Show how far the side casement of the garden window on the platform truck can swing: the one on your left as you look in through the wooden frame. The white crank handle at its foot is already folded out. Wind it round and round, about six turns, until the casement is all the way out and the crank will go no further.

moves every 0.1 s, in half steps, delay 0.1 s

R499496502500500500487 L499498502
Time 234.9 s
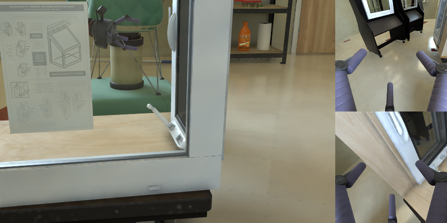C518 R470551618593512465464501407102e429458639 L558529788550507414418471450102e516441864

R500508491502504505500
R502524479504508515476
R505542462506514523500
R505554453509518531466
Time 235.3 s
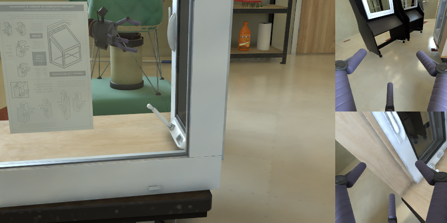C518 R471554616591517462462500408097e430458638 L558529788550507414418471450102e516441864

R506562447510522534500
R505564445511524537485 L497496501
R505566445510524538500
R505564446512524539486
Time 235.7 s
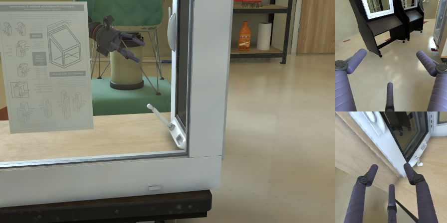C518 R472565607581536453451497413057e435457637 L558529788550507414418471450102e516441864

R505564446512522539500
R506564447512522539500
R507564445510524538500
R511564447510524538500
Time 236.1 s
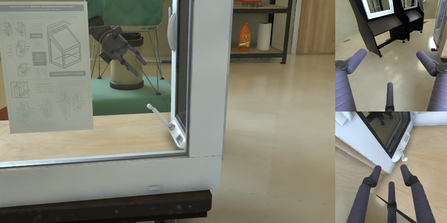C518 R473576597564556447442490419046e444456634 L558529788550507414418471450102e516441865

R511558452511522537500
R512550459509520531500
R508534470506514523500
hold
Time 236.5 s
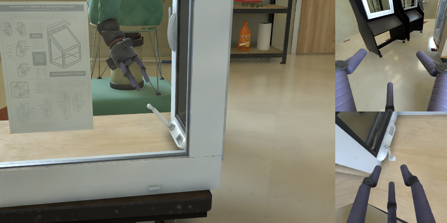C518 R475587589545570444435482426046e454457633 L558529788550507414418471450102e516441865

R501504494
hold
hold
hold
hold
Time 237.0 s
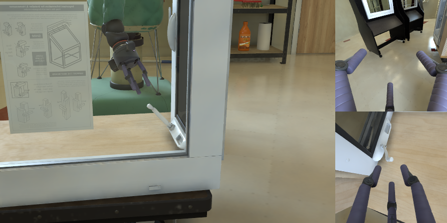C518 R476588588541572443434480427046e457458632 L558529788550507414418471450102e516441865

hold
R499494502
R499492502
hold
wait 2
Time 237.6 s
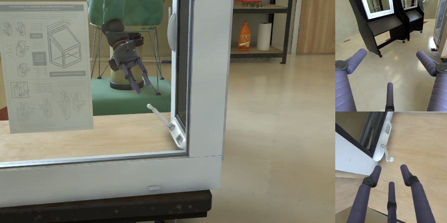C518 R476588588541572443434480427046e457458632 L558529788550507414418471450102e516441865

R511514483
R522532466
R531546455
R530548457
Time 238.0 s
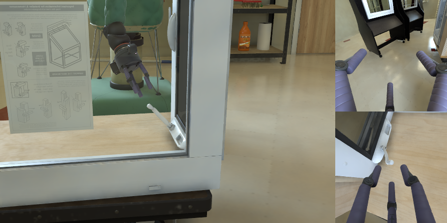C518 R478591584541572444434480427046e458460632 L558529788550507414418471450102e516441865

R525540463500502500500
R522532471
R515522479
R509514487
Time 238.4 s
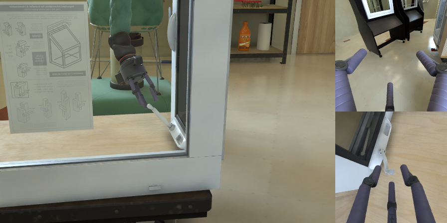C518 R482599578541572443434480428046e461469632 L558529788550507414418471450102e516441865

R504506493
R502500496
hold
R499498502500500500460
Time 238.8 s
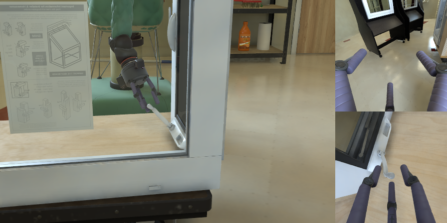C518 R483600577540572443434480428046e462472633 L558529788550507414418471450102e516441865

R499496502500500500460
R499496502500500500460
hold
hold
R500496500500500500466
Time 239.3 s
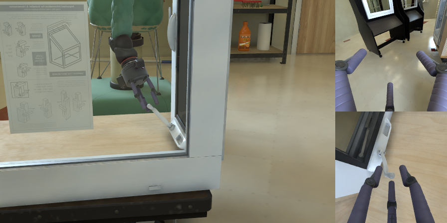C518 R483600577540572443434480428034e462472633 L558529788550507414418471450102e516441865

hold
hold
hold
R500496500
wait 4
R480524490
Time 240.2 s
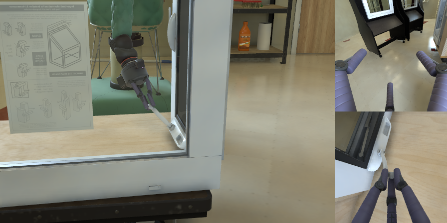C518 R483601577540572444434480428014e462472633 L558529788550507414418471450102e516441865

R462548477
R454566453
R462560429
R480544411
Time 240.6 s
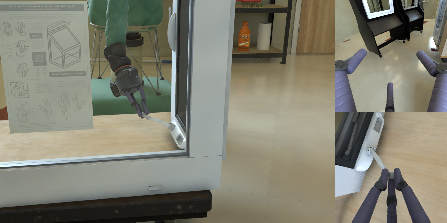C518 R477608572541572444434481427014e459480634 L558529788550507414418471450102e516441865

R496526402
R514504400
R531486402
R548464414
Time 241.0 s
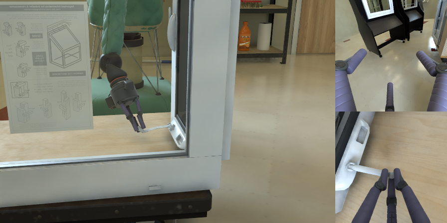C518 R476613556540573444434481427014e457494637 L558529788550507414418471450102e516441865

R559446431
R567434455
R571424480
R571418506
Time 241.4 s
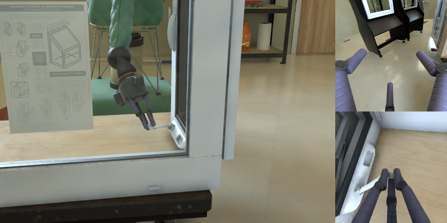C518 R485604545540572443434480428014e462496637 L558529788550507414418471450102e516441865

R566420533
R555428559
R541440579
R522458594
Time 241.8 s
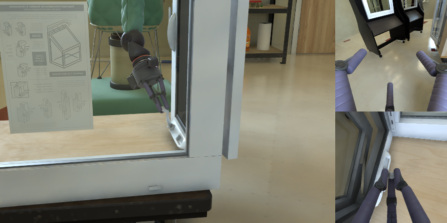C518 R495592550539572443433479428014e469475631 L558529788550507414418471450102e516441865

R506476604e507434495
R486498605
R469520601
R453540584
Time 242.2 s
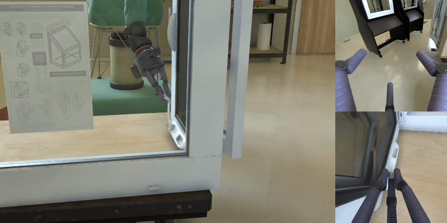C518 R495589566540571442433479428014e470463630 L558529788550507414418471450102e516441865

R441558569
R434574543
R430582519
R437582484
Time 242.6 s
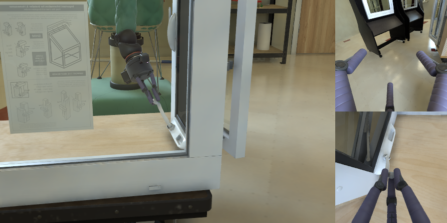C518 R486598577541572443434480428014e465467631 L558529788550507414418471450102e516441865

R445576457
R458564432
R473550415
R493530402
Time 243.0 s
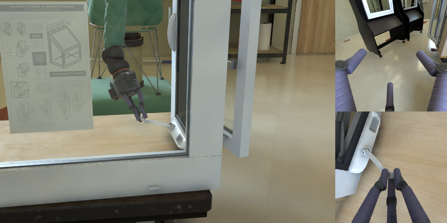C518 R476610570541572444434481427014e458483634 L558529788550507414418471450102e516441864

R511510398
R529488403
R544468412
R557450430
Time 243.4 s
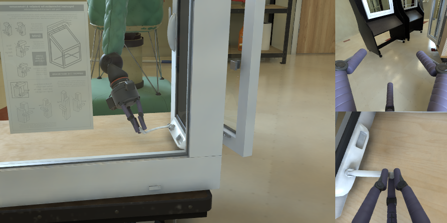C518 R478612553540573444434480427014e458496638 L558529788550507414418471450102e516441864

R566434448
R571424475
R572418500
R565420530
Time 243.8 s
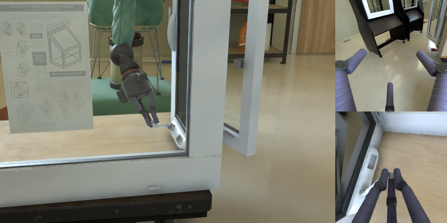C518 R488602545540572443434480428014e463492636 L558529788550507414418471450102e516441865

R558426554
R542440577
R528454592
R507474602
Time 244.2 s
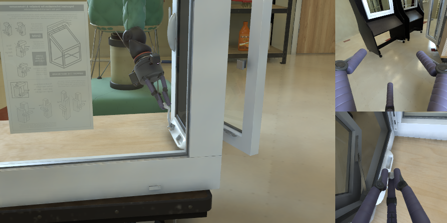C518 R496590553539572443433479428014e470471630 L558529788550507414418471450102e516441865

R490494605e496456494
R472516600
R457536590
R444556572
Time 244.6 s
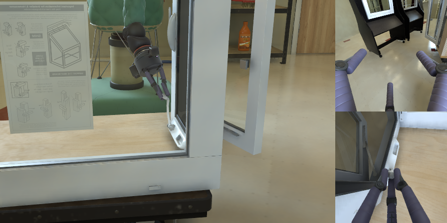C518 R494589569540571442433479428014e470462629 L558529788550507414418471450102e516441865

R435570550
R433580518
R437580493
R457556483
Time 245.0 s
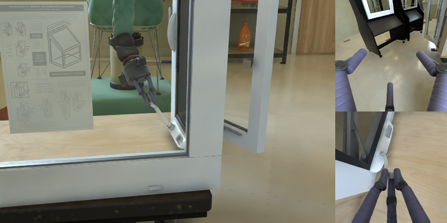C518 R483600577541572443434480428015e463470630 L558529788550507414418471450102e516441865

hold
hold
hold
R501500498
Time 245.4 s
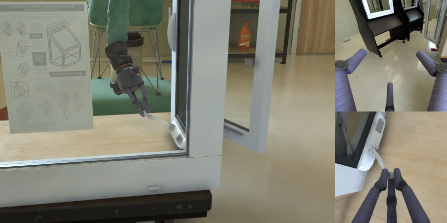C518 R479606575540572444434480428014e459478632 L558529788550507414418471450102e516441864

hold
R494510486
R480530463
R476542436
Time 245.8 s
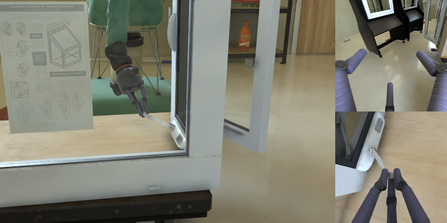C518 R479607574540572444434480428014e459478632 L558529788550507414418471450102e516441865

R483540413
R497522403
R517504399
R534482405
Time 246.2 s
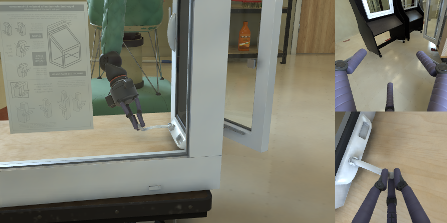C518 R476613560540573444434481427014e457491636 L558529788550507414418471450102e516441865

R549462415
R560444434
R569430456
R571422484
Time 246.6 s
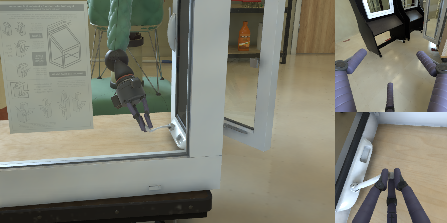C518 R483607546540572444434480428014e461498638 L558529788550507414418471450102e516441865

R571418511
R563422539
R554430563
R537444581
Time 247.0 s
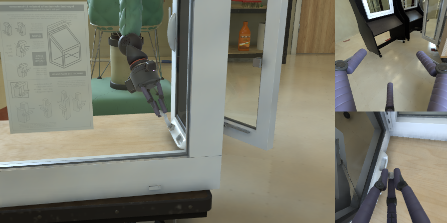C518 R494594548539572443433479428014e467479631 L558529788550507414418471450102e516441865

R521460596
R502480604
R483500606
R467522597
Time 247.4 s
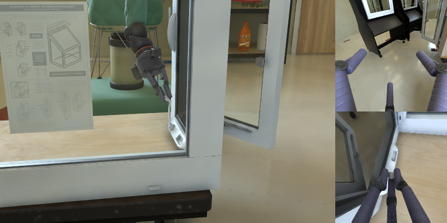C518 R496588563540571442433479428015e471464629 L558529788550507414418471450102e516441865

R452542583
R441560564
R432574542
R431582512
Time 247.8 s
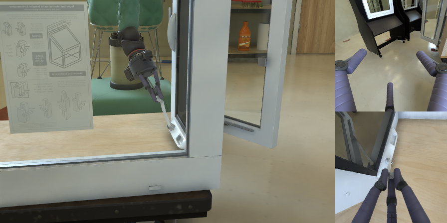C518 R489595576541571443434480428014e467465630 L558529788550507414418471450102e516441865

R436582481
R447574453
R460562428
R477546412
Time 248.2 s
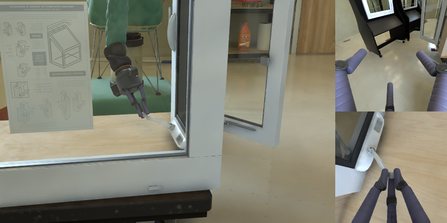C518 R478608573541572444434481427014e459479632 L558529788550507414418471450102e516441865

R496528402
R513506399
R531486402
R546464413
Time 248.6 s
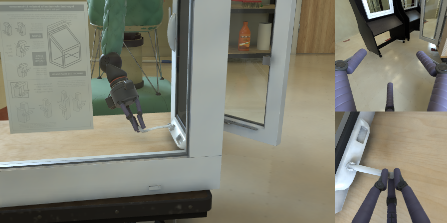C518 R476613556540573444434481427014e457494637 L558529788550507414418471450102e516441864

R559448431
R566434453
R572424478
R572420505
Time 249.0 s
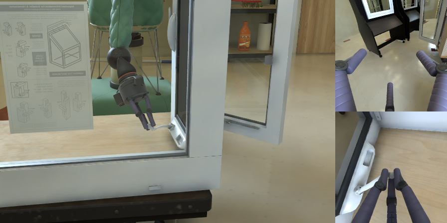C518 R485605545540572443434480428014e462496637 L558529788550507414418471450102e516441865

R566420533
R556428557
R541440579
R524456595
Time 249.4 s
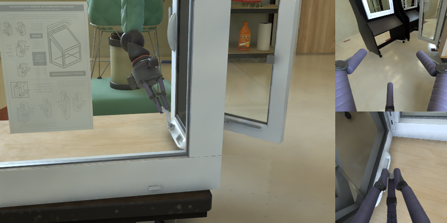C518 R495592550539572443433479428014e469475630 L558529788550507414418471450102e516441865

R506474604e505432489
R487496606e495460488
R470518599
R455538585
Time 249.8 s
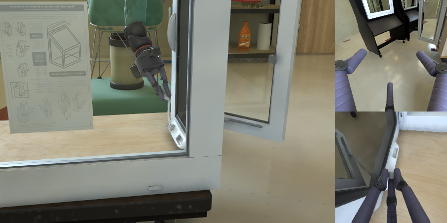C518 R495589566540571442433479428015e470462628 L558529788550507414418471450102e516441865

R443556570
R432572546
R430582519
R436582486
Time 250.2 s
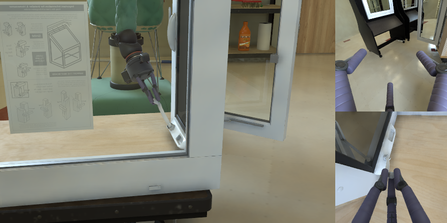C518 R486597577541572443434480428014e465467628 L558529788550507414418471450102e516441865

R446574455
R462554450
R481530462
hold
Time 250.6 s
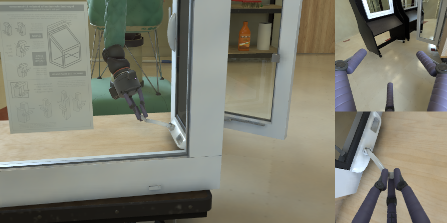C518 R477609571541572444434481427014e458481632 L558529788550507414418471450102e516441864

hold
hold
hold
R497512465
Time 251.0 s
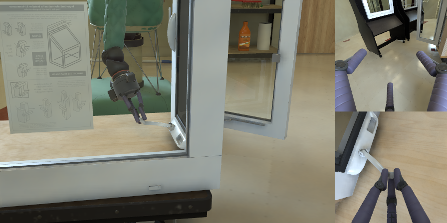C518 R476610570540572444434480428014e458484632 L558529788550507414418471450102e516441865

R496522433
R505516406
R519500400
R535478408
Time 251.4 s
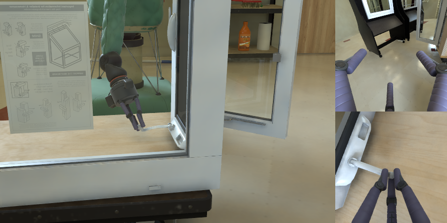C518 R476613559540573444434481427014e457491635 L558529788550507414418471450102e516441864

R549460420
R562442439
R570430459
R573420488
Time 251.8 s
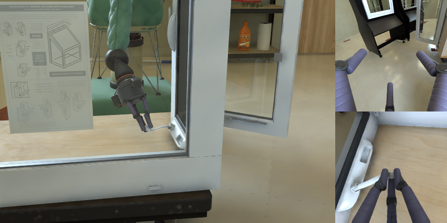C518 R483607546540572443434480428014e461497638 L558529788550507414418471450102e516441865

R570418513
R562422542
R551432564
R536446585
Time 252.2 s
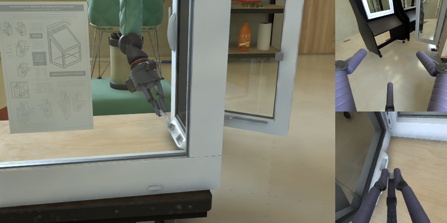C518 R494594548539572443433479428014e468479630 L558529788550507414418471450102e516441865

R518462598
R499482605
R481504605
R464526594
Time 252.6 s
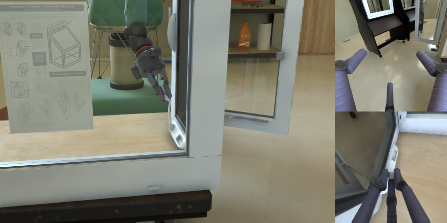C518 R496588563540571442433479428015e471463628 L558529788550507414418471450102e516441865

R450544582
R438562561
R432576537
R431582508
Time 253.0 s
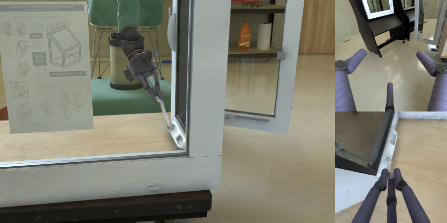C518 R488595576541571443434480428014e466465628 L558529788550507414418471450102e516441865

R437582478
R449572450
R463560428
R480544411
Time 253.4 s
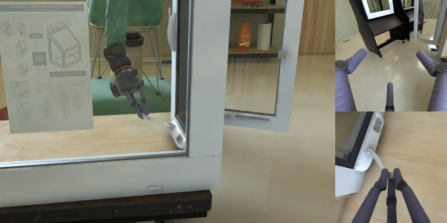C518 R477609572541572444434481427014e459479631 L558529788550507414418471450102e516441865

R497526400
R515504398
R532484404
R548462417
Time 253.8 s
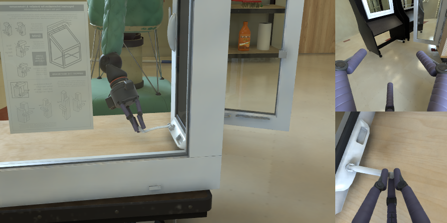C518 R476613556540573444434481427014e457494636 L558529788550507414418471450102e516441864

R561446432
R569432456
R572422480
R572420509
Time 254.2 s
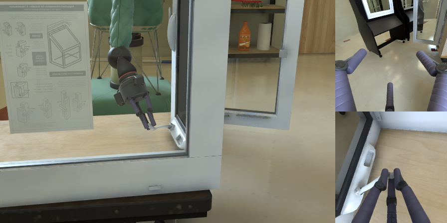C518 R486604545540572443434480428014e462495637 L558529788550507414418471450102e516441865

R565422535
R552430562
R540442581
R521458596
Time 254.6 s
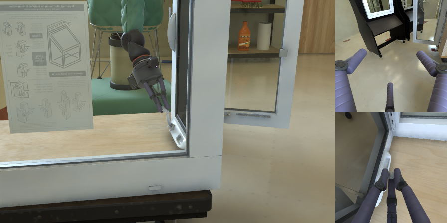C518 R495592551539572443433479428014e469474629 L558529788550507414418471450102e516441865

R503478605
R484500604
R469520598
R458536580
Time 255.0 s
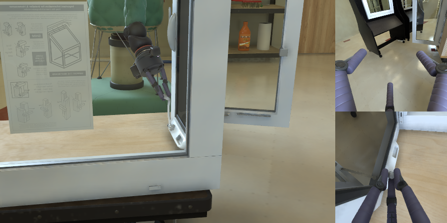C518 R495589567540571442433479428015e470462628 L558529788550507414418471450102e516441865

R452546561
R453550541
R456548525
R465542512
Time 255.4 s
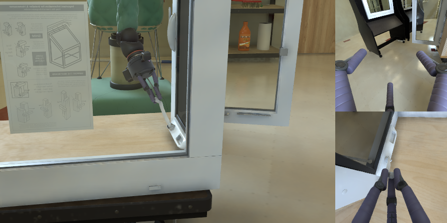C518 R488595576541571443434480428014e466465629 L558529788550507414418471450102e516441865

R474532503
R482524500
R487518498
R492512498
